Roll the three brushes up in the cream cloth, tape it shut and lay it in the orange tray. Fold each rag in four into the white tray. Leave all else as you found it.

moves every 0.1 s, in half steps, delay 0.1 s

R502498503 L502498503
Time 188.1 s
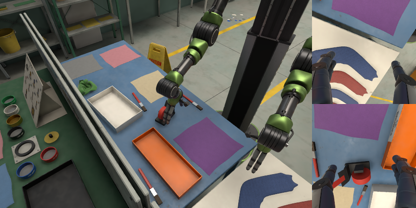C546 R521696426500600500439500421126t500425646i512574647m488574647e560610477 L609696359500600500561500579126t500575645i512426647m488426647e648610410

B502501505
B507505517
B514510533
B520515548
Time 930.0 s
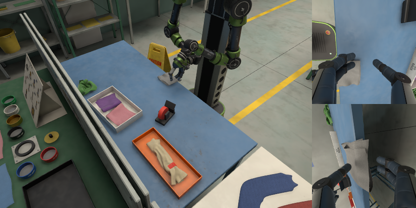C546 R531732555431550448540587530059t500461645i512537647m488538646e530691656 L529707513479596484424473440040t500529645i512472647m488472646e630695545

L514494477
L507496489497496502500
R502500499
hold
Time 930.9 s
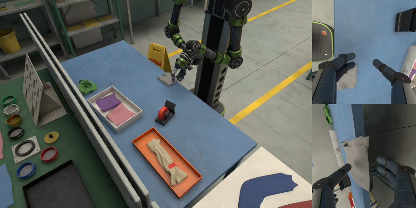C546 R532733554431550448540587530059t500461645i512537647m488538646e531692655 L531706509477595480428470438040t500529645i512472647m488472646e633695546

R484500486
R481500481498500501500
R478500481t500501500i500499500m500499500
R480500484t500505500i500496500m500496500
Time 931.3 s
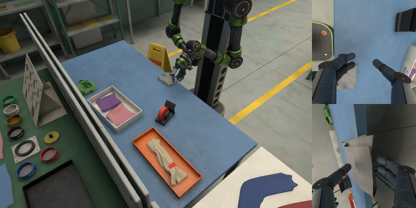C546 R529733552430550448540587530059t500461645i512537647m488538646e534692655 L531706509477595480428470438040t500529645i512472647m488472646e633695546

R486498490t500503500i500497500m500497500
R494496494t500504500i500497500m500497500
R499494498t500509498i500493499m500493499
R503494501t500501500i500499500m500499500
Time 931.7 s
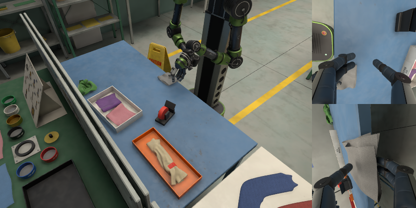C546 R526733549430550448540587529053t500465645i512534647m488535646e536692656 L531706509477595480428470438040t500529645i512472647m488472646e633695546

R504494502t500506499i500495499m500495499
R504494502t500501501i500498501m500498501
R504494502t500502500i500498500m500498500
R504496502t500507499i500494500m500494500
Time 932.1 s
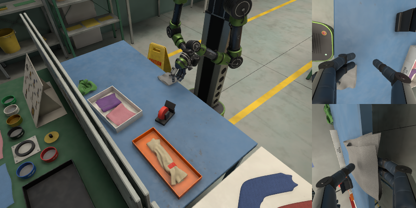C546 R527732549430550448540587529043t500470645i512530646m488531646e535692656 L531706509477595480428470438040t500529645i512472647m488472646e633695546

R505496504t500504500i500495500m500496500
Rm500496500
Rt500503501i500496500m500496500
R502498503i500495500m500496500
